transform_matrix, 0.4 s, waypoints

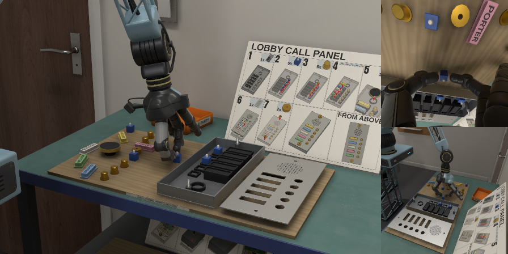R 641 -175 27, 4 -20 -98, 98 18 0, 22, tips 0 -24 158, 30 123 159, 0 21 160, -30 125 157. Camera -432 -747 557, 84 41 -35, 44 -90 1
matrix: -0.175 0.984 0.037 0.641 0.963 0.179 -0.203 -0.175 -0.207 0.000 -0.978 0.027; gripper: 0.022; thumb: 0.000 -0.024 0.158; index: 0.030 0.123 0.159; middle: 0.000 0.021 0.160; ring: -0.030 0.125 0.157

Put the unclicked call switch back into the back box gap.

matrix: -0.174 0.984 0.037 0.641 0.963 0.178 -0.203 -0.176 -0.207 0.000 -0.978 0.028; gripper: 0.010; thumb: 0.000 -0.018 0.158; index: 0.030 0.125 0.157; middle: 0.000 0.014 0.160; ring: -0.030 0.124 0.157
